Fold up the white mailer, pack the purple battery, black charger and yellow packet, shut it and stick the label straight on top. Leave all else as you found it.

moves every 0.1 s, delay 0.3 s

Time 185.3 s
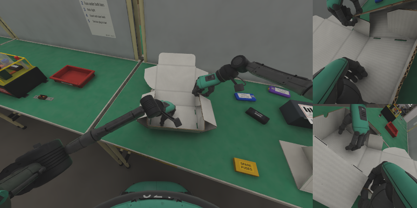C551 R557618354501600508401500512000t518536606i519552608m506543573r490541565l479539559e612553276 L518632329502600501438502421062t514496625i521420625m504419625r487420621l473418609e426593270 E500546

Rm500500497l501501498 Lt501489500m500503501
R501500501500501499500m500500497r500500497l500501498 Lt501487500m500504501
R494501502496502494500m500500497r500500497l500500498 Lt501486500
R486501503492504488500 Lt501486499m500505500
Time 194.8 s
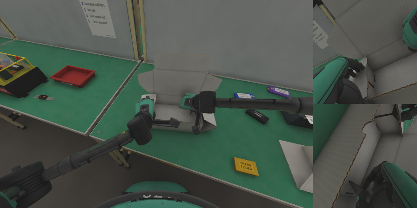C551 R547624340553575539419531550005t520531606i518556609m506545564r490542557l478541552e612547278 L499617327510594533506532406090t514501625i521398624m503395624r487403621l473405607e417597256 E500546

Rm500499503r500500502l501499504 Lt501491501i500509502m501505501
Rt499501500m500499503r500500502 Lt501494501i500507502m501504501
Rr500500502 Lt501496501i500506502m501503501
Rr500500502l500500501 Lt501498501i500505502
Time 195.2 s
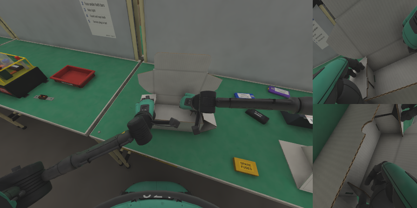C551 R547624340553575539419531550011t518527606i518563608m506544572r490540562l479539557e612547278 L499617328510594533506532406091t514502625i521397624m503395624r487403621l473405607e417597256 E500546

Rr500500502 Lt501498501
Rr500500502 Lt501497501
R501502504 Lt501492501i500508502m501504502
R501503505 Lt501486502i500511503m501505502
R500503505 Lt501480502i500514503m501507502
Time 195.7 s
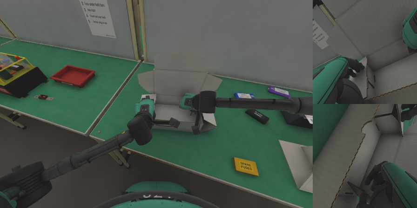C551 R547624340553575539419531550010t517528606i518563608m506543574r490540565l479539559e612547278 L499617328510594533506532406093t514504625i520397625m503395624r487403621l473405607e417597256 E500546

R500503504 Lt501481501
Lt501479501i500515503m501508501
Lt501476501i500517503m501509502
R500501503t500498500i500502500 Lt501477501i500516503m501509501
